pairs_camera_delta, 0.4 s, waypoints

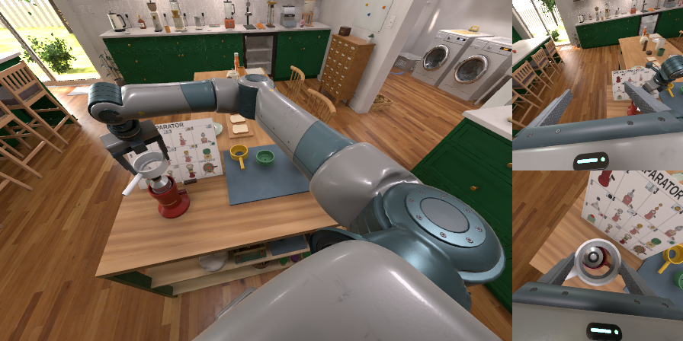R -373 -26 603, -19 47 86, 76 -49 43, 101. L -558 -39 171, -32 -30 90, 94 -23 25, 128. Base. Head -36 48. Camera 720, 0 -67 -75

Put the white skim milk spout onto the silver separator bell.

R: position x=-13 y=+12 z=+10 rotation rx=+0.0 ry=-1.1 rz=+0.1 grip=-10 | L: position x=+1 y=+0 z=+0 rotation rx=+0.0 ry=-0.1 rz=+0.1 | base forward=+0 left=+0 turn_left=+0.0 | head pan=+0.1 tilt=-0.1
